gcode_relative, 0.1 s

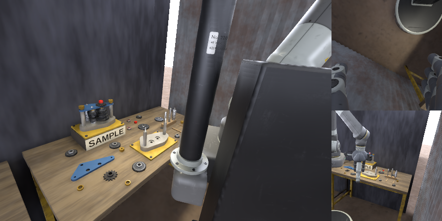R 327 -389 351, 0 0 -100, 0 100 0, 152, tips 0 -92 176, 30 90 178, 0 90 178, -30 90 178. Base. Camera -354 179 589, 92 14 -37, 19 -98 9

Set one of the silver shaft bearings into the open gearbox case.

M100 (base) 3.2 0.0 0.0
